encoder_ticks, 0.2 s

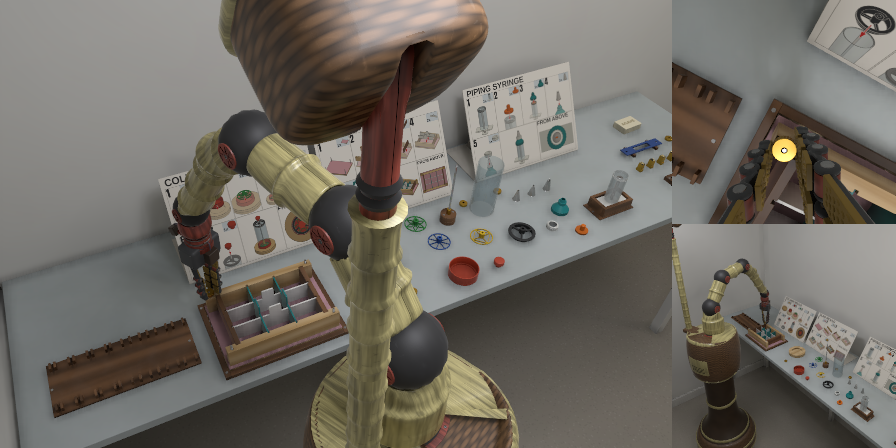R joints 6 38 35 73 0 33 168, 662 -69 97, 0 0 -100, 10 -100 0, 22. Torso joints 423. Base. Camera -242 515 1317, 46 -55 -69, -77 -64 0
2120,2476,2447,2883,2052,2428,3955,22,423,0,0,2048

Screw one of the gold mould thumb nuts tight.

2120,2476,2446,2882,2052,2430,3954,35,423,0,0,2048
